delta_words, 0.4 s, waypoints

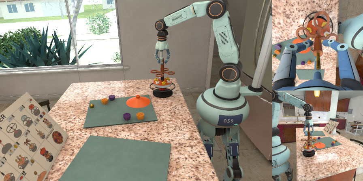R 158 425 1373, 0 100 1, 74 1 -68, 32, tips 0 -24 147, 21 13 147, -21 12 147. Base. Camera 1590, -3 42 91, 100 6 0

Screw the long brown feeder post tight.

R right 0 cw 2 close 13t500507500i495497500m506497500
